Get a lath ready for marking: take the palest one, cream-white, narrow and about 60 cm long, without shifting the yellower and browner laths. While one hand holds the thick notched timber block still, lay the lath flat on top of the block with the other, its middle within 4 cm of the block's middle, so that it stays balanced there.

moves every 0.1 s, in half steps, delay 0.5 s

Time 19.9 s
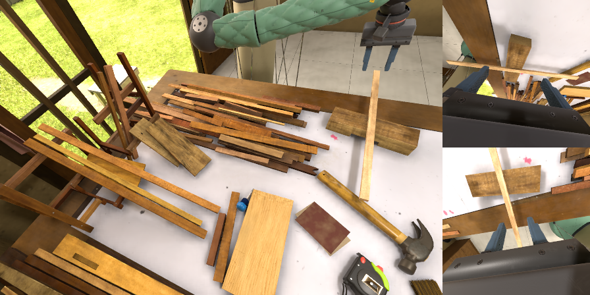C552 R606609396513599493410514542046e478576427 L638613353461588526445500416110e665538464

hold
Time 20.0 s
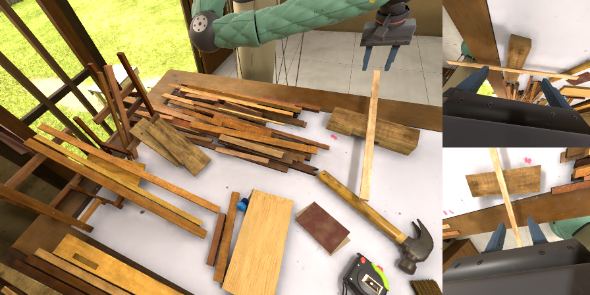C552 R606609396513599493410514542046e478576427 L638613352461588526445500416110e665538464

done
